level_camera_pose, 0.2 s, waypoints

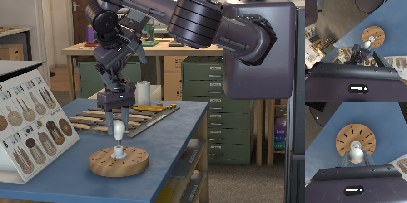R -122 449 1497, 1 100 0, -77 0 -64, 43. L -81 251 1380, 23 78 58, -75 52 -41, 110. Base. Camera 574, -1 24 97, 100 4 0
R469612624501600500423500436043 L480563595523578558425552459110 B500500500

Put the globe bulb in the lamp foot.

R469612625501600500423500436037 L480563595523578558425552458110
